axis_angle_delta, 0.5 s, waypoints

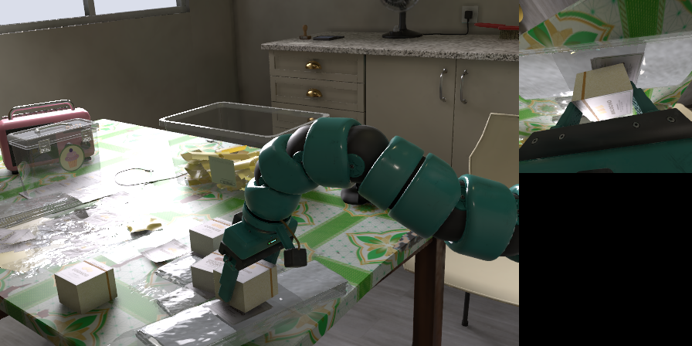R 642 126 811, 40 -3 -92, 7 100 0, 72. Camera 63 716 1266, 64 -70 -32, -75 -66 -6

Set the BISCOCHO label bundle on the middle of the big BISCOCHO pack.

position: 0.0 0.0 -0.5; rotation: 0.63 -0.76 0.16 0.2; gripper: 10.0
